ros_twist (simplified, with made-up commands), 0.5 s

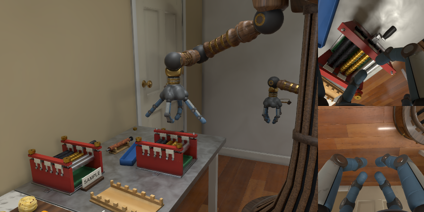R 421 -357 725, 0 -1 -100, 32 95 -1, 31, tips 0 -25 178, 26 0 179, 0 26 178, -26 0 179. L 290 625 942, -1 1 -100, 48 -88 -1, 33, tips 0 26 162, 146 0 158, 0 -27 162, -143 0 160. Base. Camera -685 1362 1309, 81 -54 -23, -56 -83 -3

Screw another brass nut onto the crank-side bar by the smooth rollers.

right_twist: {linear: {x: 0.000, y: 0.000, z: 0.000}, angular: {x: 0.00, y: 0.00, z: 0.00}}
right_gripper: {position: 0.031}
right_thumb: {thumb_x: 0.000, thumb_y: 0.000, thumb_z: 0.000}
right_index: {index_x: 0.000, index_y: 0.000, index_z: 0.000}
right_middle: {middle_x: 0.000, middle_y: 0.000, middle_z: 0.000}
right_ring: {ring_x: 0.000, ring_y: 0.000, ring_z: 0.000}
left_twist: {linear: {x: 0.000, y: 0.000, z: 0.000}, angular: {x: 0.00, y: 0.00, z: 0.00}}
left_gripper: {position: 0.150}
left_thumb: {thumb_x: 0.000, thumb_y: 0.127, thumb_z: 0.039}
left_index: {index_x: -0.059, index_y: 0.000, index_z: 0.037}
left_middle: {middle_x: 0.000, middle_y: -0.137, middle_z: 0.038}
left_ring: {ring_x: 0.054, ring_y: 0.000, ring_z: 0.036}
cmd_vel: {linear: {x: 0.000, y: 0.000}, angular: {z: 0.000}}
